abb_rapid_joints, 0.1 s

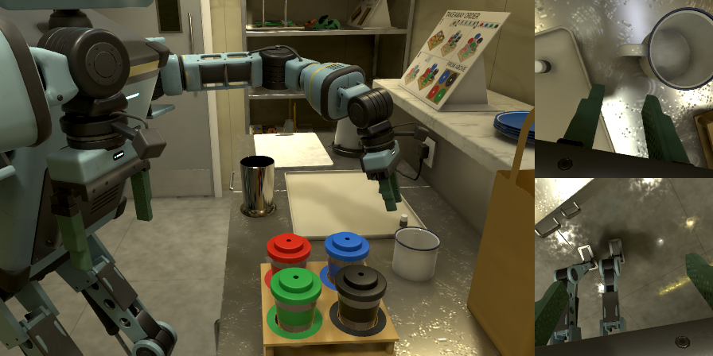R joints 138 61 -92 135 -70 95 -105, 339 -242 254, 0 0 -100, 0 -100 0, 110. L joints 118 35 -102 76 85 -64 33, 665 232 120, 32 -7 -94, -18 -98 1, 36. Torso joints 423. Base. Camera 662 -598 517, -30 87 -40, 95 32 -1
T_ROB_R: MoveAbsJ [137.9,61.2,-92.4,135.3,-69.6,94.6,-105.4], vmax, fine, tool0;
T_ROB_R: g_MoveTo 110.0;
T_ROB_L: MoveAbsJ [117.8,35.2,-101.9,76.3,84.5,-64.0,33.2], vmax, fine, tool0;
T_ROB_L: g_MoveTo 36.4;
Set_torso [422.7];
Set_base [0.0,0.0,0.0];

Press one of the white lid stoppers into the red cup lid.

T_ROB_R: MoveAbsJ [138.0,61.2,-92.3,135.3,-69.5,94.6,-105.3], vmax, fine, tool0;
T_ROB_L: MoveAbsJ [117.6,41.1,-103.4,77.7,84.3,-61.4,31.6], vmax, fine, tool0;
Set_base [0.0,-0.1,0.0];
